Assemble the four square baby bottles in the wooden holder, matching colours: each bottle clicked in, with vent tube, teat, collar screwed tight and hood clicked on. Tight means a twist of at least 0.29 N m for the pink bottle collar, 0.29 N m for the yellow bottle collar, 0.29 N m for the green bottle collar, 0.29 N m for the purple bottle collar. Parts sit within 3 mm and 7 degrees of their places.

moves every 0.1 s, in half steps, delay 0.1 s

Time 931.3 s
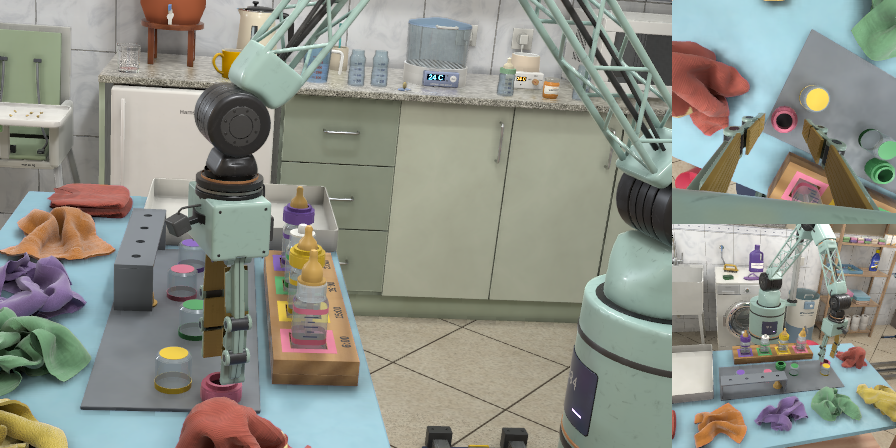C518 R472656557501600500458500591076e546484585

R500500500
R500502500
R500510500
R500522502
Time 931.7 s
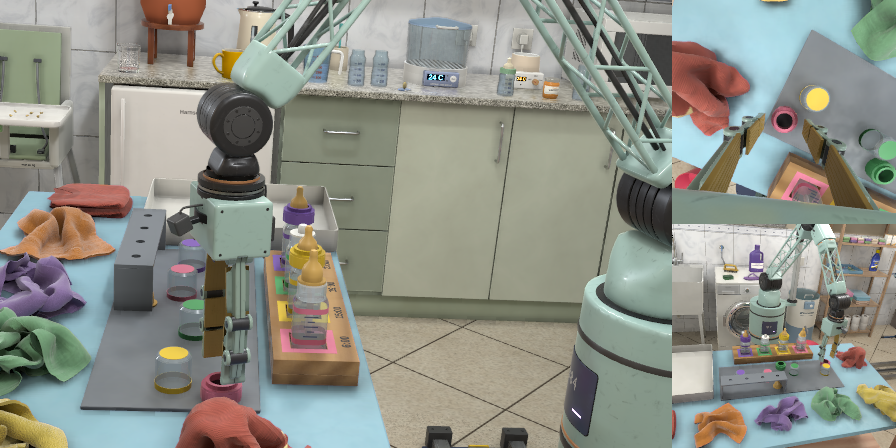C518 R472656557500600500459500591076e546484585

R500538500
R500544500
R500538500
R502522501
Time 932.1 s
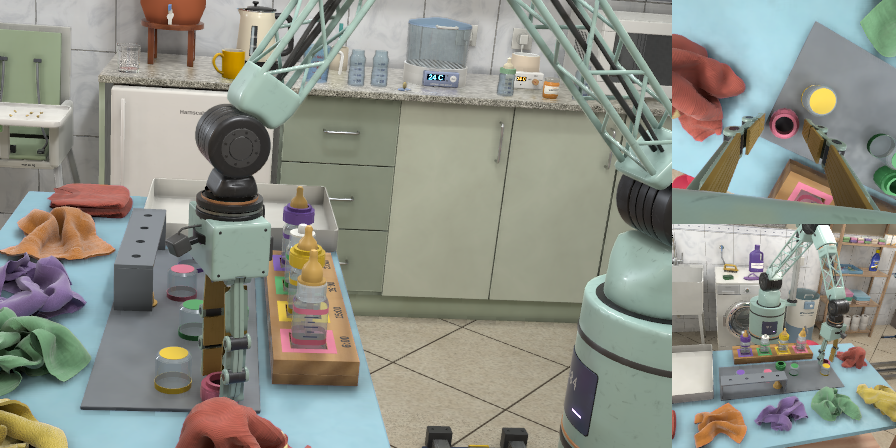C518 R472664557500600500459500591076e542488584

R502510500
R500504500
hold
R500500500500500500474
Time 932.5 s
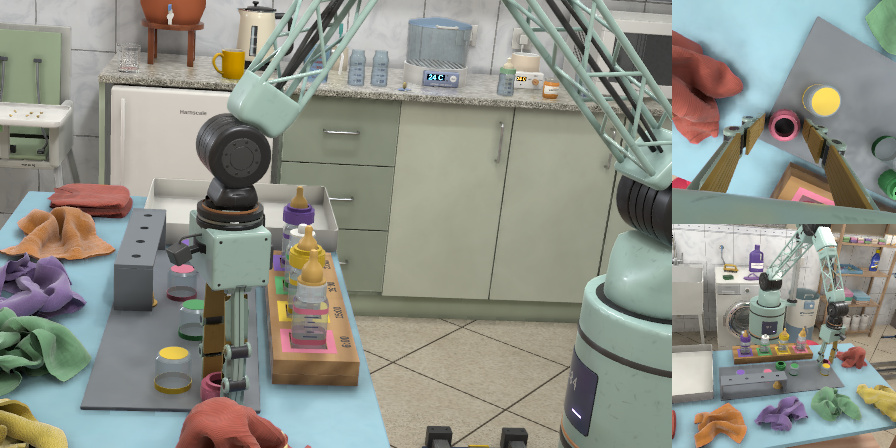C518 R472666557500600500459500591076e541489583

hold
hold
hold
hold
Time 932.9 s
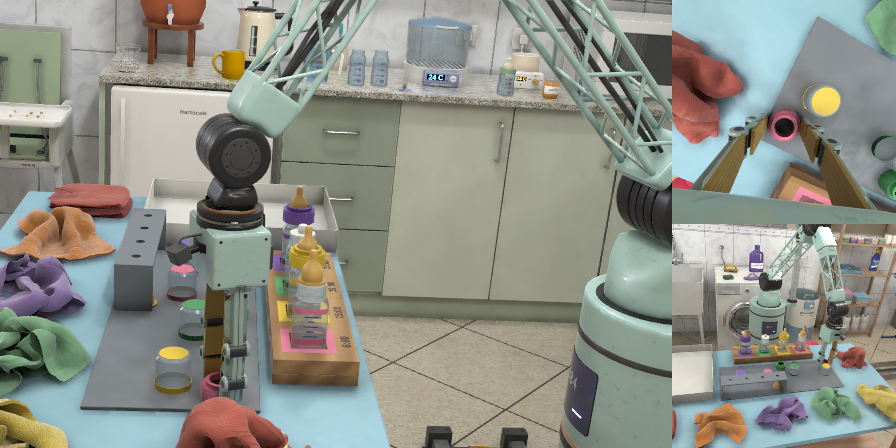C518 R472666557500600500459500591060e541489583

hold
hold
hold
R500488500
R500472502500498500500
